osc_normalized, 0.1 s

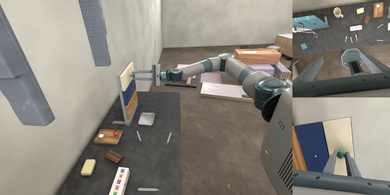R 701 -532 311, 100 -1 -1, 0 -29 96, 29. L 561 199 625, 0 0 -100, 0 -100 0, 128. Base. Camera 449 355 691, 18 -84 -51, -98 -16 -8

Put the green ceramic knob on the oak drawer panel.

[0.000, 0.000, 0.000, 0.000, 0.000, 0.000, 1.00, 0.000, 0.000, 0.000, 0.000, 0.000, 0.000, -1.00, 0.000, 0.000, 0.000]
